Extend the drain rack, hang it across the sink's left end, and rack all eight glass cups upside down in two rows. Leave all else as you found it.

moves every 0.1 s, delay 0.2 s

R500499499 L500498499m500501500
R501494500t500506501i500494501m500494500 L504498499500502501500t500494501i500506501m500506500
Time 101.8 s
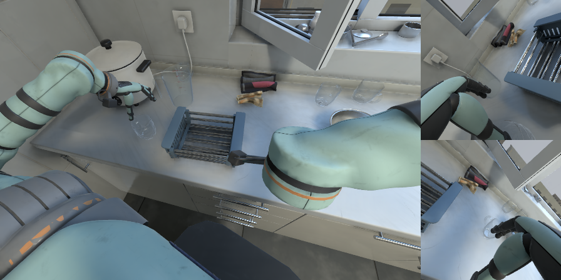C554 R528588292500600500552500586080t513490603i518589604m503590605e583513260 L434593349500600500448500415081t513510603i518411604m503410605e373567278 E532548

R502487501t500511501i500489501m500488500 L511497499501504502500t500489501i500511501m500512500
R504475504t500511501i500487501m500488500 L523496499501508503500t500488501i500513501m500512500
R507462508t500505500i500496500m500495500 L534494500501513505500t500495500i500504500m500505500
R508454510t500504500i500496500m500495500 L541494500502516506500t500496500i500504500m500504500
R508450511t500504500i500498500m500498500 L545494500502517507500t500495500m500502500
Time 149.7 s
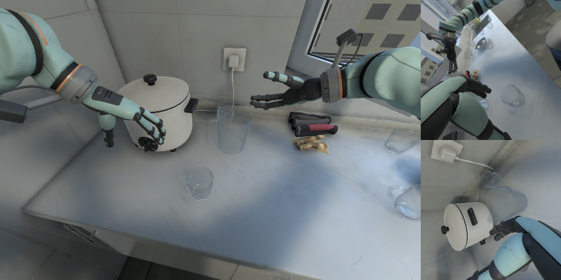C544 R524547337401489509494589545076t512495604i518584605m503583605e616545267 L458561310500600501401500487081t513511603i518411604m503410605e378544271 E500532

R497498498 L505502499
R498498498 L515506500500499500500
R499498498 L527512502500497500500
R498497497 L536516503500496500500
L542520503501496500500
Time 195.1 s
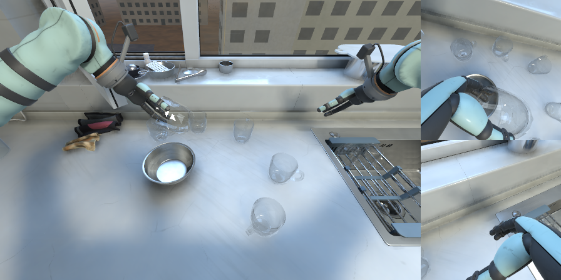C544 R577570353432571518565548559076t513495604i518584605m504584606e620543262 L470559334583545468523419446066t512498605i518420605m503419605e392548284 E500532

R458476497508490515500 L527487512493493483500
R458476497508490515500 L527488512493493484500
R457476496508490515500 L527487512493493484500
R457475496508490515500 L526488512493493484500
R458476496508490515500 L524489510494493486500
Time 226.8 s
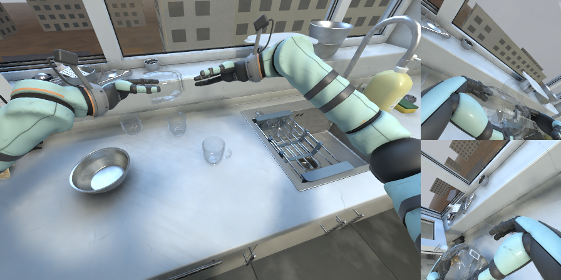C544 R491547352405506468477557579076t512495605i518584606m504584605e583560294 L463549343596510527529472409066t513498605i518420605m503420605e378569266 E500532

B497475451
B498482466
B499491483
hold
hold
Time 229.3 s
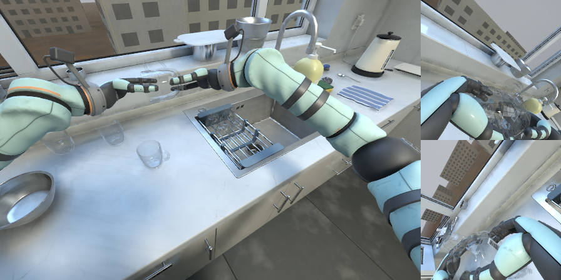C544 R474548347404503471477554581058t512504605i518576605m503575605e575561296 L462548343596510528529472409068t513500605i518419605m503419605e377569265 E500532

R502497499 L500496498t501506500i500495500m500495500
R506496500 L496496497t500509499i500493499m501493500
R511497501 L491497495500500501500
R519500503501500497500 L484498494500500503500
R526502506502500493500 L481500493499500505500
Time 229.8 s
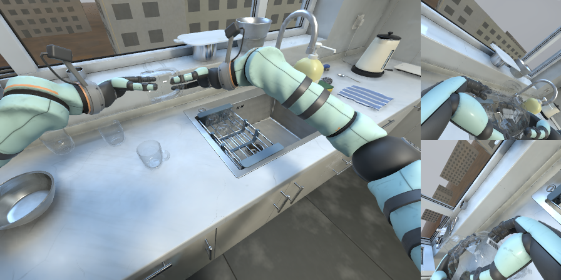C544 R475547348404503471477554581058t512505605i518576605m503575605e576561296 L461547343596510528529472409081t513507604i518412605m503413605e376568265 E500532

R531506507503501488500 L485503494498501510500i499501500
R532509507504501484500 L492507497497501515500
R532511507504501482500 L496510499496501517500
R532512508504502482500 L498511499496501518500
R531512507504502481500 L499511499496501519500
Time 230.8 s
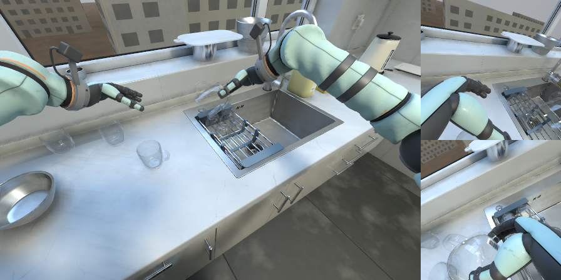C544 R506560356419554478508548588058t512505605i518576605m503575605e588549292 L452558340580557520538478410081t513510603i517411604m504410605e373553263 E500532

R530513507505502481500 L499512499496501519500
R529513506504501481500 L499512499496501519500
R529513506504501482500 L499512499496501518500
R529513507505501482500 L500512499496501518500
R529513507505502481500 L500513499496502519500
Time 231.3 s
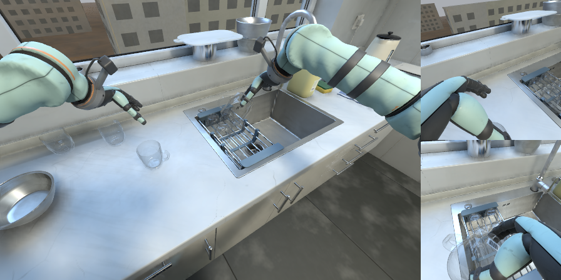C544 R523569361443581485525535590058t512504605i518576605m503575605e590545291 L450566340555583513543486411081t513510603i517411604m504410605e378548270 E500532

R529513506504502481500 L500513499496502519500
R527515506504501481500 L500516499496501519500
R525518506504501482500 L500520499496501518500
R518524504504501483500 L501527499496501517500
R510528502504501484500 L501532499496501516500
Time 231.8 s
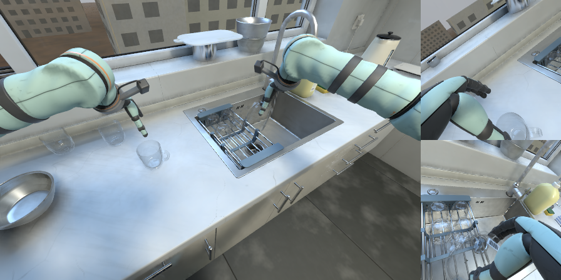C544 R540579366474596494536516592058t512504605i518576605m503575605e591544290 L448575340523597505544494410081t513510603i517411604m504410605e385546278 E500532

R504524500503501488500 L501526499497501512500
R500517498502501492500 L501517499499501507500
R499507498 L500508498500500503500
R499500498 L500502498
hold
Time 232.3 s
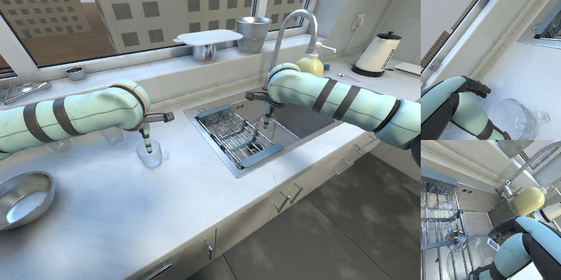C544 R546592368499600499540501592058t512504605i518576605m503575605e589548291 L448590340498600499543500410081t513510603i517411604m504410605e392549284 E500532

hold
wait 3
R499497499
hold
hold
R500498498
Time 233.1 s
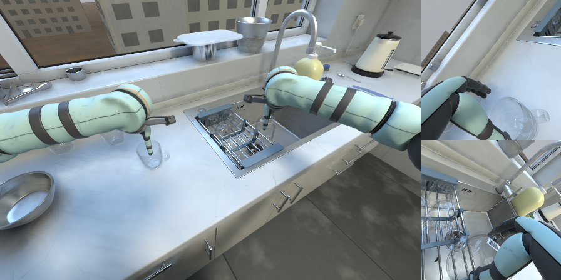C544 R546593368500600500540500591058t512504605i518576605m503575605e589548291 L448591340498600499543500410081t513510603i517411604m504410605e392549284 E500532

hold
R500500498 L500500499
R499504498 L499505499
R498510498501500500500 L499511499500501500500
R498518498 L498516499500502500500
R499523499 L498518499
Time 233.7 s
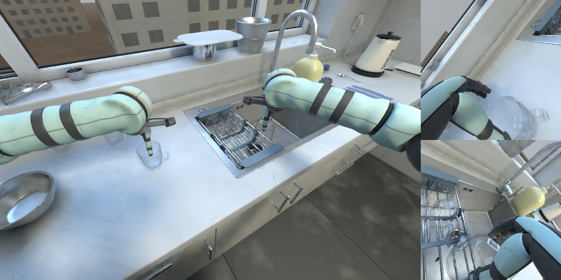C544 R545595368500600500540500591058t512504605i518576605m503575605e589549291 L448593340498600499543500410081t513510603i517411604m504410605e392550284 E500532

R500526499 L499518499
R501526498 L500514499t500495501i500510501m500506500
R501524497 L500509498t500490501i500515501m500511500
R501520496 L500505498t500501500m500512500
R502516495 Lt500502500i500501500m500506500
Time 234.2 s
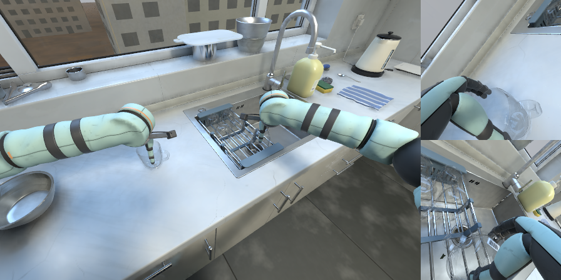C544 R545609367500600500540500591058t512504605i518575605m503575605e588556291 L447602340498600499541500409080t513508604i517417605m504414605e391556283 E500532

R503512495 Lt501484502i500508501m499500500
R503509496 Lt502464502i500516501m500502500
R502506497500500499500 Lt502456498i500524499m500508500
R501503498 Lt502464498i499527499m500511500
R500501498 Li499528499
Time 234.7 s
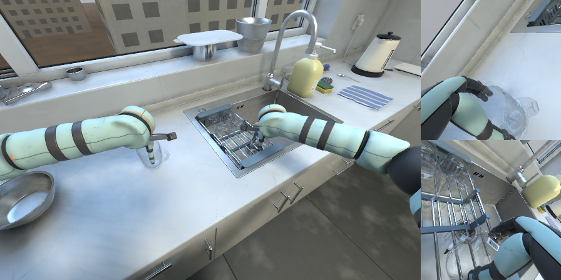C544 R546618366500600501540500591058t514505605i518576605m503575605e589561291 L447603340498600499541500409068t513500605i518420605m503419605e391557284 E500532

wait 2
Rt500534493i499475497
hold
Rt500518499i499487500m500494500 L500497499
Rt501500500i500501500m500500501 L500493499
Rt500499500m500501500 L500483499500499499500
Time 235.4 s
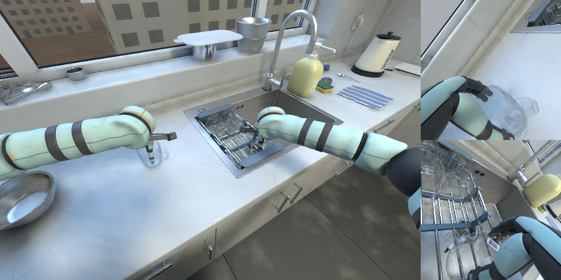C544 R546619366500600500540499591058t514504605i518576605m503575605e589562291 L447603340498600499541500409066t512499605i518420605m503420606e391557284 E500532

Rt500499500i500502500m500502500 L500470499499498496500
R501496498t500499500i500502500m500502499 L500460499498497493500
R500495499t500498500i500503500m500503500 L500456499496496489500e496484497
R500490499i500502500e498493502 L500462501495494486500
R500482499500500501500t499498500 L503471502495493484500
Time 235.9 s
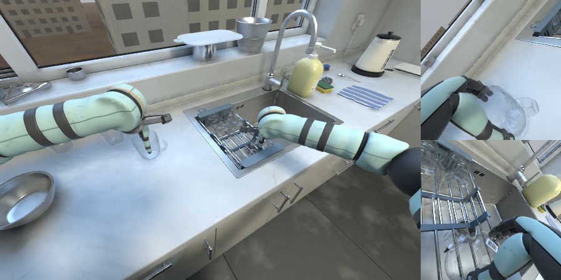C544 R546618366500600501540499592064t514501605i518579605m503578605e589562290 L447590340506600496544494411066t512499605i518420605m503420606e390550283 E500532

R500471499499500504500 L504479503495493484500
R499463498498501507500i500499500 L505485503495493484500
R496460497498501511500t500496500i500503500m500504500 L506488503495493484500
R491464496497501515500t500496500 L506488502495493483500
R486469495496502517500i500503500 L506489502495493483500
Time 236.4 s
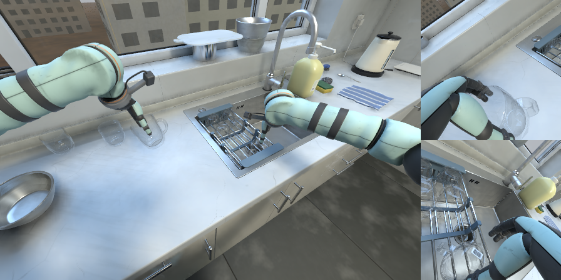C544 R546605365493600499541504591068t513499605i518580605m503580606e591555290 L450577342536593489550471419066t512499605i518420605m503420606e389546281 E500532

R481474494496502518500 L505489503495493484500
R479477493496502518500 L505489503494493484500t502468498m501511500
R479478493496502519500 L506489502494493484500
R479479493496502519500 L506489502495492484500
R479479493496501518500 L506489502495492484500
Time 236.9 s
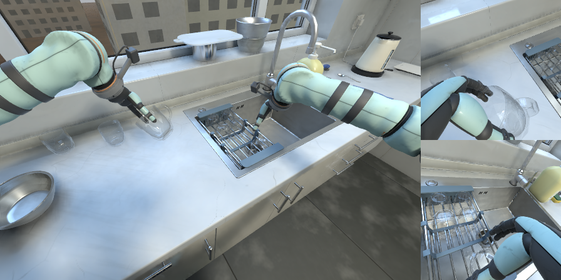C544 R535590363461592493540524589076t513495605i518584605m503583606e594550289 L454572344564575487548447430066t512499605i518420605m503420606e388547280 E500532

R478479493496501518500 L506490502495493483500
R478480493496502519500 L506490502495493483500
R478480493496502519500 L507490502495493484500
R479480493496502518500 L507489502495493484500
R479480493496502518500 L507489501495493483500
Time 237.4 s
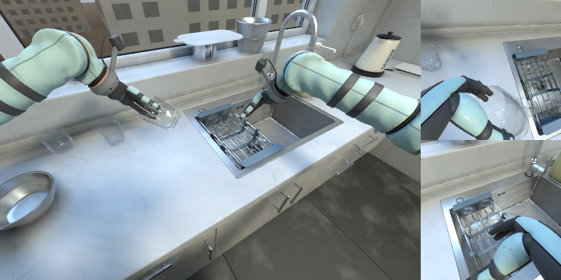C544 R522579359431572488531543585076t513495605i518584605m503583606e594551288 L459566346586551491537427442066t512499605i518420605m503420606e386549279 E500532

R478479492496502519500 L507490501495493483500
R478480492496502519500 L507490501495493483500t503468498i498529498m501511499
R478480493496501518500 L507490502494493484500
R478480493496501519500 L508490502494493484500e502514501
R478481492496502519500 L508490501495493485500
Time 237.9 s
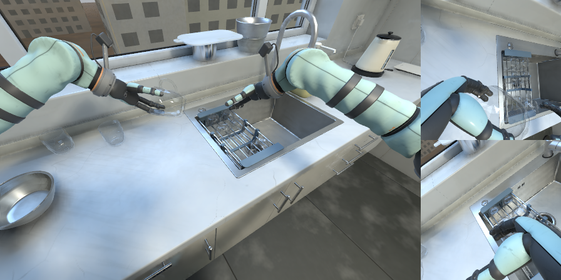C544 R509568356411543487516558580076t513495605i518584605m503583606e594554289 L463561348598521500519413454066t512499605i518420605m503420606e385554278 E500532

R478481492496502518500 L506492500496494487500
R479481493497502517500 L504493499498496491500
R482484494497502514500 L502496499499498495500
R488488495498501510500
R494493497499500506500 L501498499500500499500
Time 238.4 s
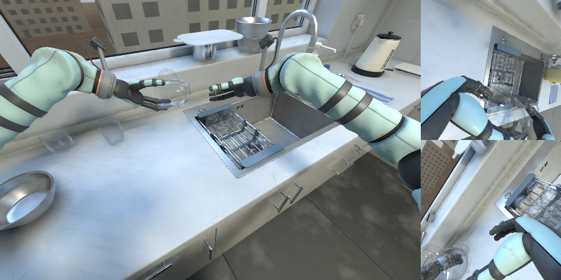C544 R497557353401511488498566575076t513495605i518584605m503583606e592559290 L466556349600499509502407462066t513499605i517420605m503420606e384559277 E500532

R498497498
R500498498500500501500
hold
hold
R495500498
R488501497499500500500
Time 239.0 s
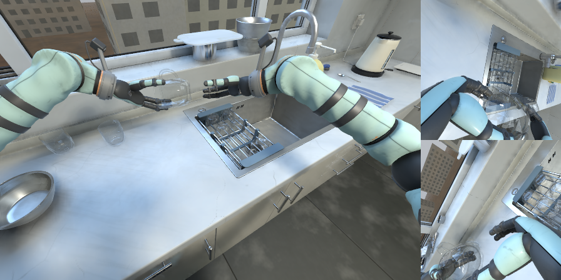C544 R494554352401503488493567574076t513495605i518584605m503583606e590561290 L466556349600498509501407463066t513499605i517420605m503420606e384560277 E500532

R480502496498501501500
R475504496498501501500
R475502496
R479500496t500502500i500497500m500498500
R486499497t500508500i500492500m500492500
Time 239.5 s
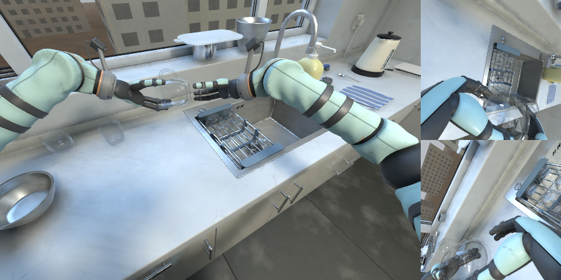C544 R486556351401502489493569572076t513495605i518584605m503583606e585561292 L466556349600498509501407463066t513499605i517420605m503420606e384560277 E500532

R491498497t500511500i500488500m500489500
R496498498t500510500i500496500m500490500 L501497498
Ri500495501m500499500
R500497498t501522499i499487500m500496499 L502497499
Rt502535496i499478499m500491499 L502496499t501476500i499522500m501508500
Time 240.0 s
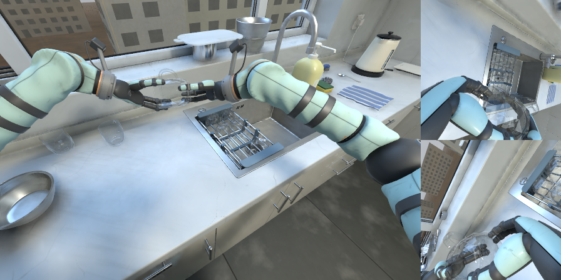C544 R479556351401502489493569572061t513502605i518576605m503575606e581560294 L466556349600498509501407463066t513499605i517420605m503420606e384559277 E500532

R500497498t502535495i499477498 Lt500492501i500507501m500503500
R500497498t502536493i499474496m501487498 L502496498t500501500i500499500m500499500
R500497498 Lt500501500i500499500m500499500
R500497498 L502496499t500501500i500499500m500499500
R500497498t503536493i499475497 Lt500501500i500499500m500498500
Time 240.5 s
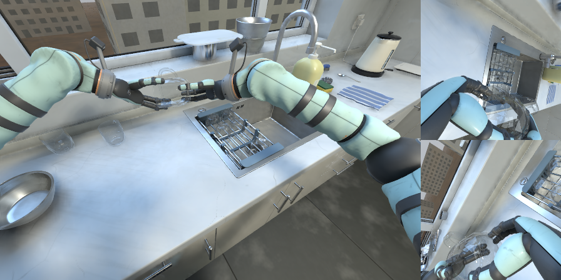C544 R479556351401502489493569572058t513504605i518575606m503575605e581560294 L466555349600498509501407463070t513500605i517418605m503419605e384559277 E500532

R501497499 L500497498t500505499i500495500m500495500
R504497499 L496498498t501508498m500492500
R509497499 L490498498t501508498m500495500
R516499500500500497500 L482499498502502501500t500505499i500498499
R521500501501499494500 L477500498504504503500t500502500i500499500
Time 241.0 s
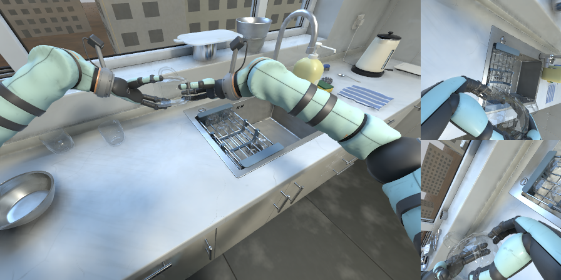C544 R479555351401502489493569572058t513504605i518575605m503574605e581560294 L465555349600498509501407463081t513506604i518411604m503413606e384559276 E500532

R522502502502499490500 L478501501507507505500
R522505502503499486500 L482502503509510506500
R521507502504498484500 L486503505511511507500
R519508501504498483500 L487503506512512508500
R519508501504498482500 L487503505512512508500
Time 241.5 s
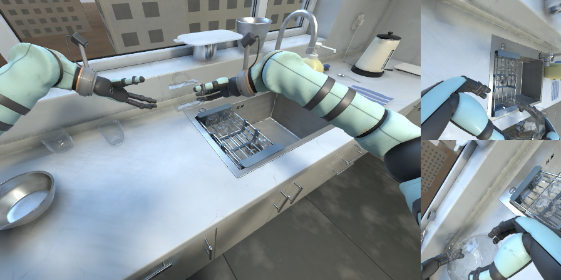C544 R490558352402517488502567574058t512504605i518575605m503574605e586556293 L454556350600504499503411454081t513511603i518410604m503410606e382559274 E500532

R519507501504498482500 L487503504512512508500
R519507502504498482500 L487503504512512509500
R518507502504498483500 L488503505512512508500
R518507501504498483500 L488503505512513508500
R519508501504499482500 L488502505512513508500
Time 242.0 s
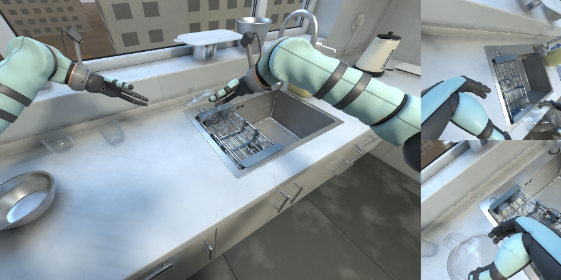C544 R500564353414549487520557579058t512504605i518575605m503574605e588548292 L446559352595521479502425434081t513511603i518410604m503410606e386559278 E500532

R519508501503499482500 L488503504512512508500
R518508501503498483500 L488503504512512508500
R517508501504498483500 L488503504512512509500
R517508501504498483500 L488502504512512508500
R517509501504498483500 L488503503512512508500
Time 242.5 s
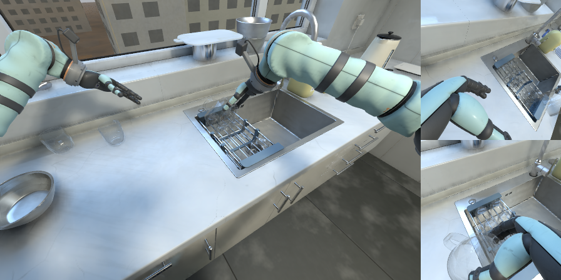C544 R511570355435575489535543583058t513504605i518575605m503574605e588542292 L439562355584541464494441419081t513511603i518410604m503410606e390557282 E500532

R517509501504498482500 L488503503513512508500
R517509501504498482500 L488503503512512508500
R517509501504498483500 L489503503512512508500
R516511500503499483500 L489502503512512508500
R514515500503499483500 L488503503512512509500
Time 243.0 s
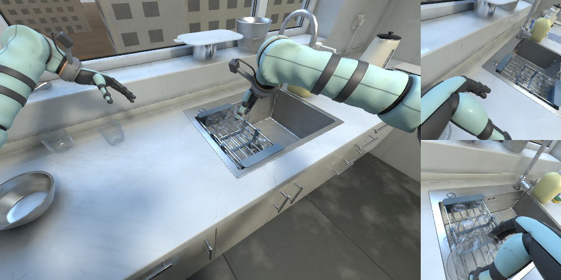C544 R521577356464593493542523588058t513504605i518575605m503574605e586539292 L431566358567562458482459411081t513511603i518410604m503410606e395555286 E500532

R510521500504498484500 L488503503512512509500
R506525499503498486500 L489503503512513508500
R502522498502499489500 L489503502512513508500
R500515498502500493500 L488503502512512508500
R500507498501500497500t504536493m500488498 L488503502513512508500
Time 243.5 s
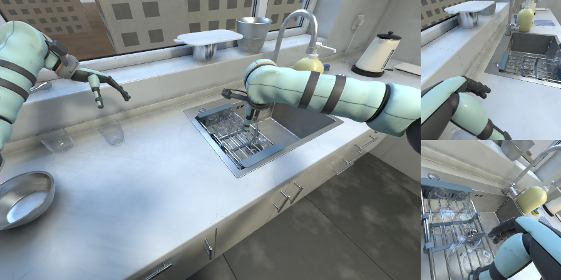C544 R528588357493600499544504590058t513504605i518575605m503574605e583541293 L423569361546580461465476410081t513511603i518410604m503410606e398553288 E500532

L489503501513512508500
L489503501512513508500
L489503502512513508500
L489503502512512509500
R500498499 L488504501512512509500
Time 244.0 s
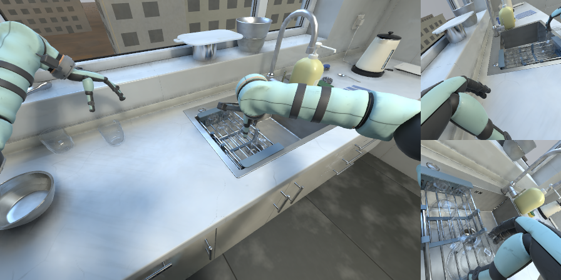C544 R529593357500600500544500590058t514504605i517575605m502574605e581543294 L416572363525593473446490416081t513511603i518410604m503410606e398553288 E500532

L488504501512512508500
L488504501512512508500
L489508501512512508500
L491513500512512508500
Rt501536493m501489499 L495522499511512507500
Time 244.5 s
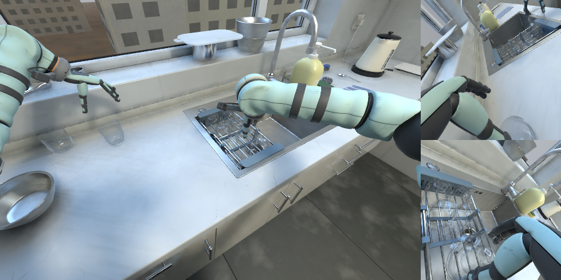C544 R528593357500600500544500590058t514504605i517575605m502574605e581543294 L408575366505600492429498430081t513511603i518410604m503410606e396555287 E500532

L498529498510511507500
L500526498508508505500
L500517498505505503500
L501508498
hold
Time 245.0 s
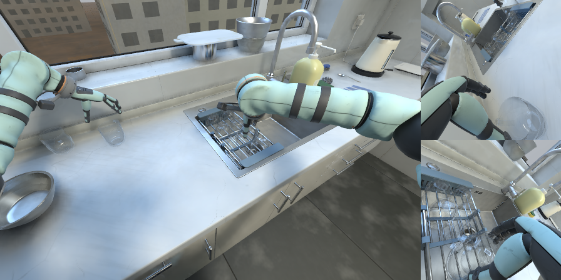C544 R528593357500600500544500590058t513504605i517575605m503574605e581543294 L405588367493599511416500445081t513511603i518410604m503410606e393566282 E500532

hold
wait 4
R502498499
hold
hold
hold
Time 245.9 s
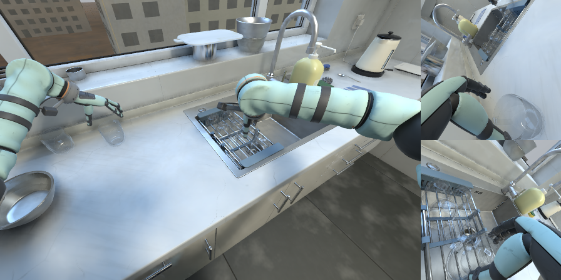C544 R529593357500600500544500590058t513504605i517575605m503574605e581543294 L405591367492599513415500447081t513511603i518410604m503410606e392567282 E500532

R500501498 L501502498
R500507498501499501500t501536493 L501508497500499500500
R501515499 L501514497
R501521499 L501518498500499500500
R500525499 L501518498
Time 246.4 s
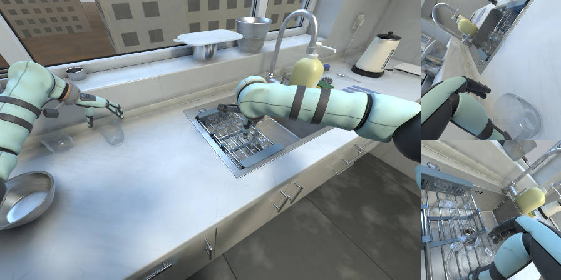C544 R528595357499600500543500590058t513504605i517575605m503574605e582544294 L405593367492599513416500446081t513511603i518410604m503410606e392569281 E500532

R501527499 L501515498t500497501i500503501m500503500
R501525498 L501511498t500492501i500508501m500508499
R502522497 L501506498t500488501i500511501m500511500
R503517495 L501502498t500501500i500501501m500512500
R503513494 Lt500494501i500503501m500500501
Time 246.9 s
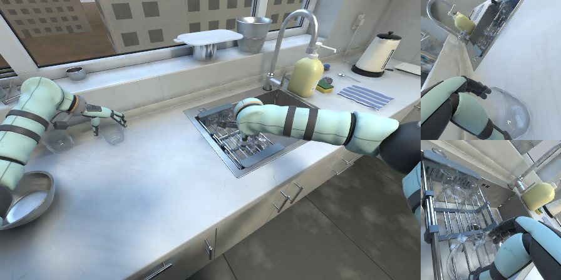C544 R529609357499600500543500590058t512504605i518575605m503574605e581552295 L405602367492599513416500446081t513508604i517414605m503414605e392574280 E500532

R503510495 Lt501478502i500514502m501502500
R502508496 Lt502461500i499527502m501505500
R501505497 Lt502460499i499528501m500509499
R500503498 Lm500509500
Lm500511500
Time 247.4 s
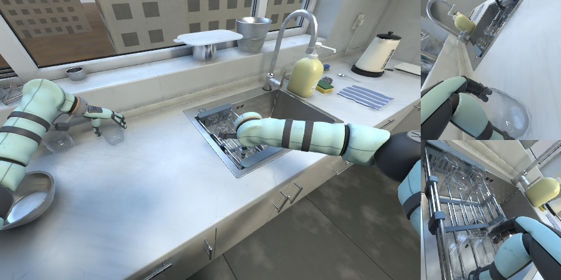C544 R530617356499600501543500590058t512504605i518575605m503575606e582557294 L405602367492599513416500446072t513503605i518416606m503421606e392574280 E500532

R501498499 Li499521501
hold
hold
Rt502527497i499481499m501491499 L501495499
Rt500509500i500494500m500497500 L501489499500499500500
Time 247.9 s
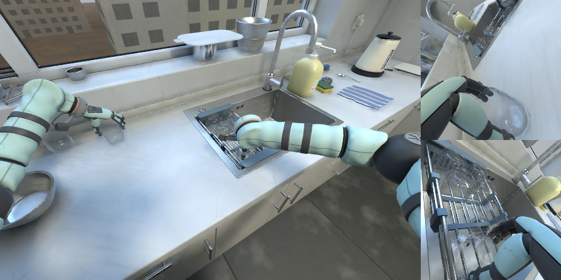C544 R530619356499600501543500590058t512504605i518575605m503575606e582558294 L405603367492599513416500445067t512500605i518420606m503420606e392574280 E500532

Rt500499500i500501500m500501500 L501475499499497499500
R501496498t500499500i500501500m500501500 L501462498496496497500t503467498m501512499
R501495498t500499500i500502500m500502500 L502456498493493494500
R501493498t500499500i500502500m500503500 L505457498491490492500
R501487499500500501500t500496500i500504500m500504500e500492501 L509466496490488492500
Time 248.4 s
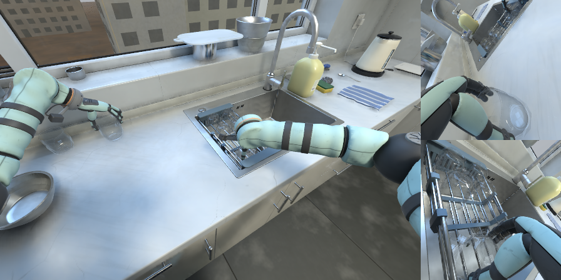C544 R530618355499600501543500590062t512502605i518577605m503576606e582557294 L405594367493599509418500443067t513499605i518420606m503420606e392569281 E500532

R501479499500500502500i500502500e502487500 L512477495489488491500
R501468499499499505500t501498500 L514483494489488491500
R500460498499499508500t501500500m501500500 L515486493489488491500
R496460497498499512500 L516488492489488491500
R493463497497498516500t500497500i500504500m500504500 L516488492489487491500
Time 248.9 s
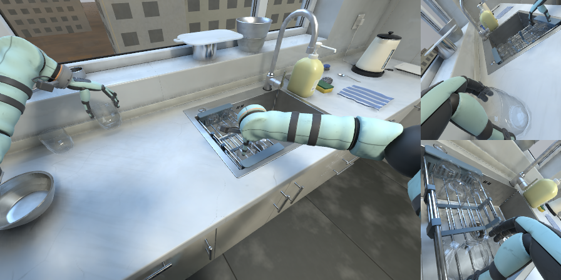C544 R530609356495600500542502591069t512498605i518580605m503580606e585551293 L410579365509599490432499426067t514499605i518420606m503420606e395559285 E500532

R489468497497498518500 L515489492489487491500
R486472496498498518500 L516489492489488490500
R485473496498498518500 L515489493488488490500
R484473496497498519500 L515489493488488490500t501467498
R485474497497498519500 L515489492489487491500
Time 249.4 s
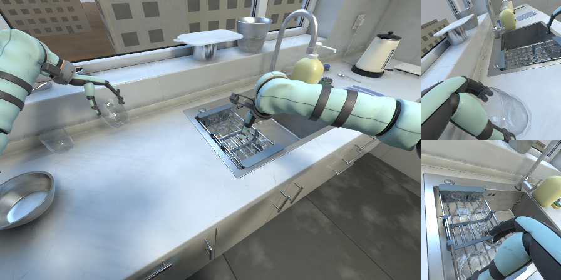C544 R524591354467594496537517591075t512495605i518583605m503583606e591546290 L419573361530592474451492413067t514499605i518420606m503420606e394558285 E500532

R485474496497498518500 L515489492489487491500
R484474496498498518500 L515488492489488490500
R484474496498498518500 L515488492489488490500
R485474496497497518500 L515489492489488491500
R484474496497498519500 L515489492489488491500
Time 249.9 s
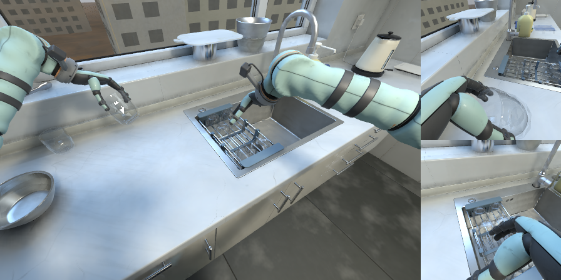C544 R514577353438578489525533591076t512495605i518584605m503584606e593546289 L427568358553577466470479407067t513499605i518420606m503420606e392558283 E500532

R484475496498498519500 L515490491488488491500
R484475496498498518500 L515490491488487490500
R484475496497498518500 L515489492489487490500
R483474496497498519500 L515489492489488490500
R483475496498498519500 L516489491489488491500
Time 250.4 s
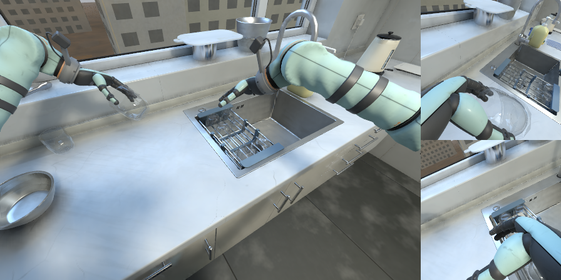C544 R504562351416552483508543590076t513495605i518584605m503584606e593549289 L436562354573559466487462408067t513499605i518420606m503420606e388558280 E500532

R484476496498498518500 L516489491489488491500
R484477495498498517500 L515489491489488491500
R486479496498498516500 L515490491489488490500
R489483497498499512500 L516490491489488490500
R493489498499499508500 L516489491489488491500
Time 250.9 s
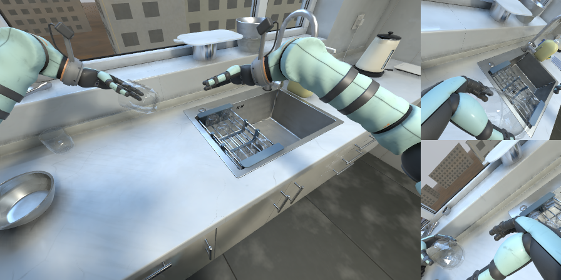C544 R494549350405520477489547588076t513495605i518584605m503584606e590555291 L445557350589538474500445417067t513499605i518420606m503420606e384558276 E500532

R497494498 L516489490488488491500t502468499i497522501m502513500
R500497498 L516489490488488490500
L516490490489488490500
L516490491489487491500
L516490491489488491500
